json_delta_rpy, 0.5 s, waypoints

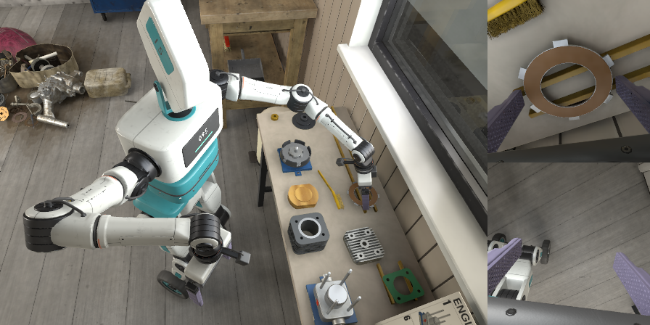R 382 -335 305, 0 0 -100, 0 -100 0, 128. L 681 335 28, 28 10 -96, -34 94 0, 128. Base. Camera 593 -576 1188, -29 55 -79, 88 47 1

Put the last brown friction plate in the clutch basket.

{"right": {"position": {"x": 0.3, "y": 0.0, "z": -0.1}}, "left": {"position": {"x": -0.2, "y": -0.3, "z": -1.0}, "rotation": {"roll": -0.1, "pitch": -0.1, "yaw": -0.1}, "grip": 0.84}, "base": {"forward": 0.1, "left": -0.2, "turn_left": 0.0}}
